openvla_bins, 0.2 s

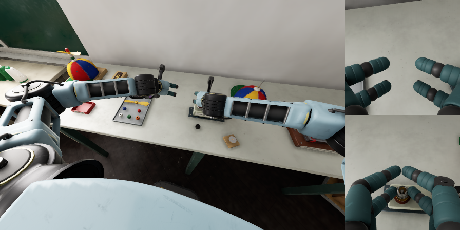R 153 -87 580, 9 -25 96, 99 10 -7, 1, tips 19 -10 129, 19 7 128, -19 15 131, -19 -16 131. L -28 -144 605, 30 -19 93, 92 31 -23, 30, tips 19 23 109, 19 -23 109, -19 -23 109, -19 23 109. Base. Head 17 54. Camera 544, 0 -58 -81

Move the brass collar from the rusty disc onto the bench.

129 118 112 128 128 128 2 128 128 128 128 128 128 128 128 128 128 128 128 135 131 126 122 125 132 68 128 128 128 128 128 128 128 128 128 128 128 128 128 128 128 128 128
